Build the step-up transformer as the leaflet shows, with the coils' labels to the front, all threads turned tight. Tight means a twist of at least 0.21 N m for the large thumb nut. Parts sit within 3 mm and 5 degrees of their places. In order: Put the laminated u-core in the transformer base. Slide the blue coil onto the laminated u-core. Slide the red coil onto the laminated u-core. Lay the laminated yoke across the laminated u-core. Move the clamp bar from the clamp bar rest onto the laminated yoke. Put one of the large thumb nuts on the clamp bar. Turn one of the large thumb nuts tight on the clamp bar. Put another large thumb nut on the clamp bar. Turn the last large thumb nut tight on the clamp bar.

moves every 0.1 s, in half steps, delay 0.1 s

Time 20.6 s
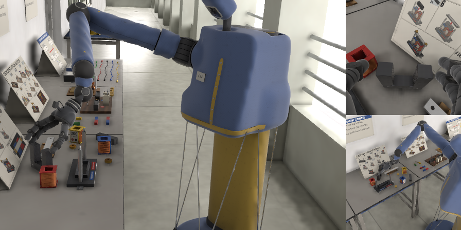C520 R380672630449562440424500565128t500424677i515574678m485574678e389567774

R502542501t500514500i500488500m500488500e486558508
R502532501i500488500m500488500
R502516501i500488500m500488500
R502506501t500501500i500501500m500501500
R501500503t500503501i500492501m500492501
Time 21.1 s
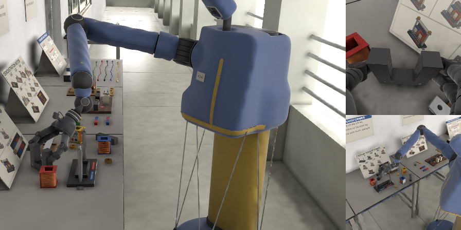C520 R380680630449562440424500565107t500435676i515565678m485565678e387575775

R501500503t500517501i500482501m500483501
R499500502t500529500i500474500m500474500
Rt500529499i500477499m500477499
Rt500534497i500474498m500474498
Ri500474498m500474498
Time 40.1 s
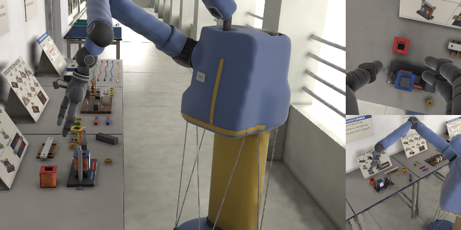C520 R408642607470595493479500598074t500451676i515547678m485547678e424531716

R482514487501538498500e535502447
R482516487501538498500e528514451
R484518488500538500500
R483522490500540500500e522524453
R485522491499538497500e528514454
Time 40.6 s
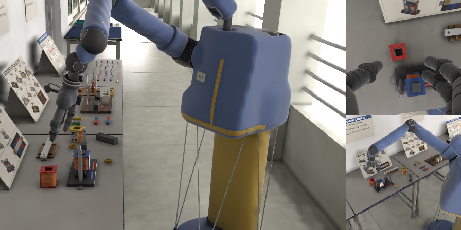C520 R402646604471596504515500599074t500451676i515547678m485547678e431535704

R487522490499538497500
R489522491498538499500
R491526492500538500500e516534458
R490526494498538499500e523526455
R493526493498538499500e518532459
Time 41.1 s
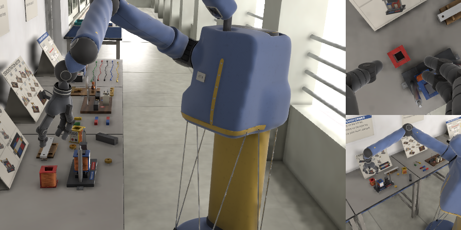C520 R398653601477596513549500587074t500451676i515547678m485547678e436541694

R493526493498538499500e509542463
R493526493498540499500e513538463
R493528496498538499500e517532466
R495526497498538499500e512536470
R497526498498538499500e508540472
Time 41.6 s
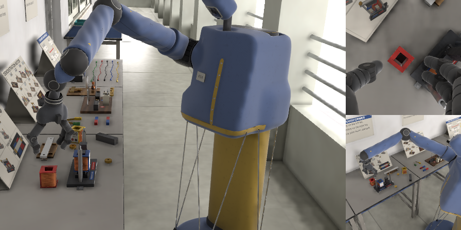C520 R396660600486597519579500561074t500451676i515547678m485547678e438549687

R497528498498538499500e509534475
R497530498497538501500e506536475
R499528497497538501500e500540481
R500530500498536499500e496546483
R500524500498532499500e499534486
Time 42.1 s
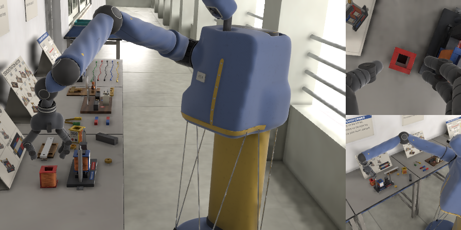C520 R394668599494598521596500530074t500451676i515547678m485547678e438558683

R502520501497528501500e503518488
R502516501497522501500e504512490
Re500514493
R504502500500504500500
hold
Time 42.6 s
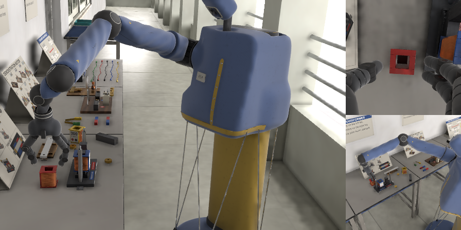C520 R394671599498598521599500514074t500451676i515547678m485547678e437560682

R504502500
hold
hold
hold
R503500502
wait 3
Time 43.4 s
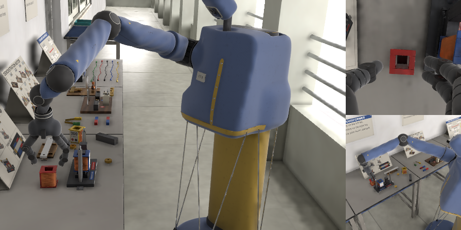C520 R394671599498598521599500514074t500451676i515547678m485547678e437560682

R500522504
R497544505499498502500
R497558505
R501556503t500504500i500496500m500496500
R503546502t500512500i500488500m500488500
R504532500
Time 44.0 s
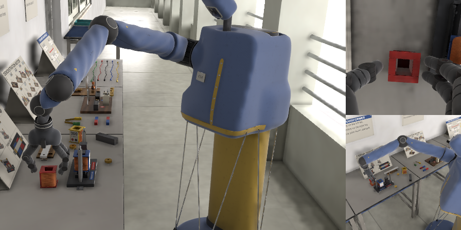C520 R393684600497598521599500514067t500455676i515544678m485544678e434567683

R502516501t500512500i500488500m500488500
R502504501t500501500i500499500m500499500
Rt500511497i500492498m500492498
Rt500523493i500483496m500483496
Rt500529491i500478494m500478494
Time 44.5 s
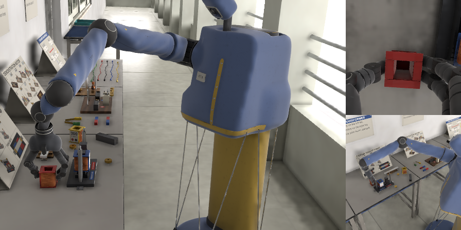C520 R393686600497598520599500514052t500462676i515537678m485537678e433568683

Rt500527491
Rt500530491i500476494m500476494
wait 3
R504484500
R504470500500498500500
R502468501500490500500
R503474502500480500500
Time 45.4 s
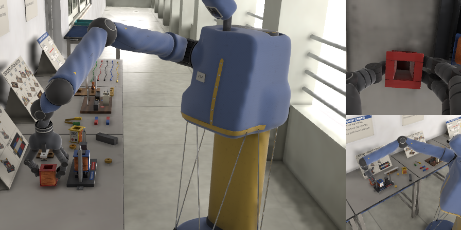C520 R393682600497598520599500516052t500463676i515537678m485537678e433565683

R506476501500470500500
R504472500500466500500
R505472503500464500500e515462502
R506474506500462500500
R509472505500462500500
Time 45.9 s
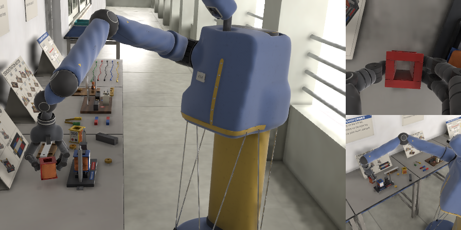C520 R394676600491598518588500547052t500463676i515537678m485537678e435555686

R507472507500464500500e498476515
R509474505500464500500e488486519
R507474507500462500500
R509474508500462500500
R513474510500462500500e485484524
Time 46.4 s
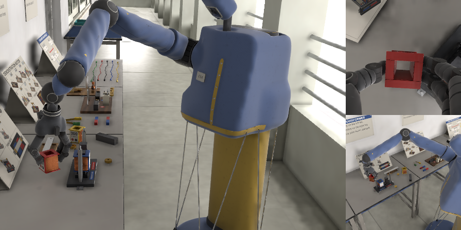C520 R395669602485598514567500574052t500463676i515537678m485537678e433546693

R512474512500462500500
R509476512500464500500
R514476511500464500500e483486527
R515478514500462500500e477492533
R512480515500462500500
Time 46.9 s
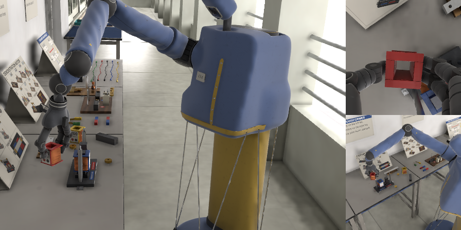C520 R397663605481598508540500591052t500463676i515537678m485537678e428541702

R512478515501462498500
R517478515501464498500e480490532
R516480517500464500500e472498537
R513484517500462500500
R516482517500462500500
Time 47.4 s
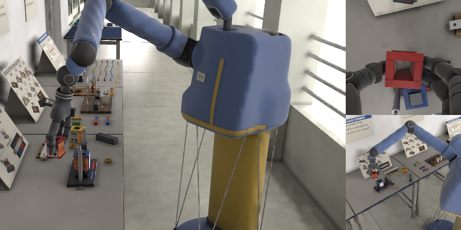C520 R400659609479598501506500600052t500463676i515537678m485537678e424536712

R518482516501462498500e486486534
R517484518501464498500e471504539
R515486518500464500500e473502540
R515488521500462500500e483492539
R518486520500462500500e491484537
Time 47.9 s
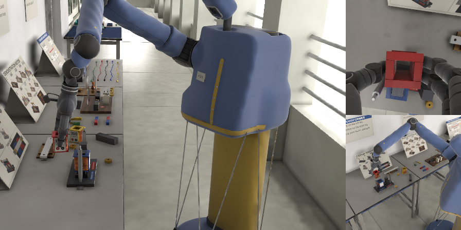C520 R404655613480598494471500596052t500463676i515537678m485537678e419533723

R519488519499462497500e492484535
R518490520501462498500e492486532
R516490519500464500500e491486534
R518490520500464500500e492488532
R518490520500462500500e492490535
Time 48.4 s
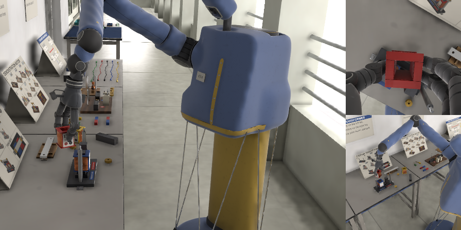C520 R408652618484598488440500580052t500463676i515537678m485537678e417529733

R518492520498462499500e492490535
R518494520499462497500
R518494520501462498500e485502533
R518496520500462500500e474520535
R518496520500464500500e474520535
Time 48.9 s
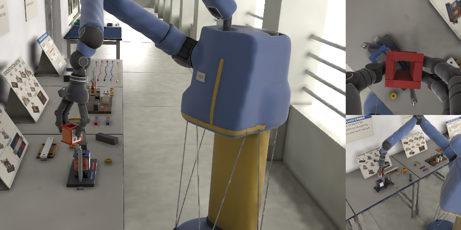C520 R412651624489598483416500554052t500463676i515537678m485537678e413528743

R517498522500464500500e484510530
R518498520500462500500e492500528
R520500521501462498500e494498525
R518502520501462498500e494498522
R516504519500462500500e494498522
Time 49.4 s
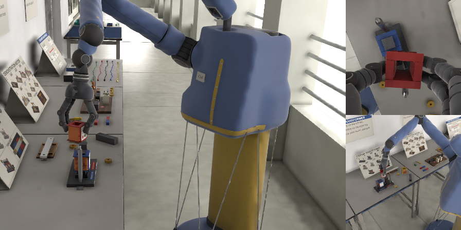C520 R416651629496598480402500522052t500463676i515537678m485537678e410529750

R517506518498464499500e495500520
R516508517498466499500
R512508515500472500500
R510508511500480500500
R507504504500490500500
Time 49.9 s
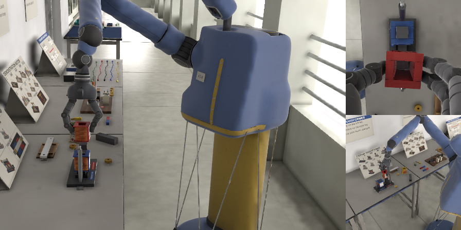C520 R419653634502598479400500491052t500463676i515537678m485537678e409528755

hold
hold
hold
hold
R502508501500498500500
R502518504
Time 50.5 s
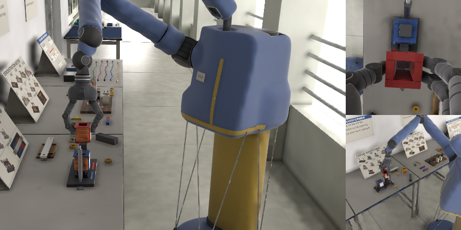C520 R419655634503598479401501488052t500463676i515537678m485537678e409529755

R503522502
R502522501
R503528499
R502536501
R503546502
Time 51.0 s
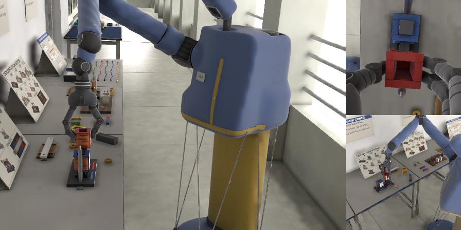C520 R419662634503598480401501488052t500463676i515537678m485537678e407533753

R504550500
R503550499
R503544499e493522484
R504532500
R503520502
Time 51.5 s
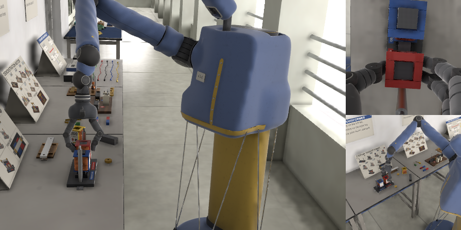C520 R420674634503598480401501488052t500463676i515537678m485537678e404539749

hold
hold
R503504499
hold
R503504499502498501500t500522494i500481496m500481496
Rt500508498i500493499m500493499
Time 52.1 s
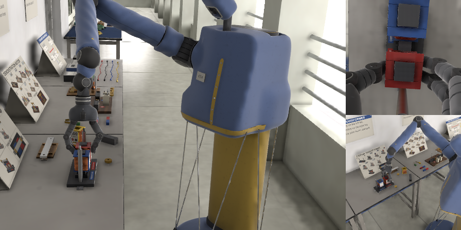C520 R420675635503598479401500487052t500463676i515537678m485537678e404540749

R503502499t500499500i500501500m500501500
Rt500498500i500502500m500502500
Rt500497500i500503500m500503500
Rt500496500i500504500m500504500
Rt500493500i500506500m500506500
Ri500504500
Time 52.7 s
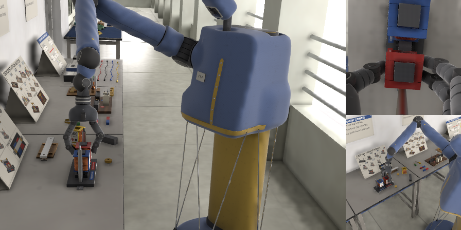C520 R420675634503598480401500487061t500458676i515542678m485541678e404540748

Rm500503500
hold
R501498498
hold
hold
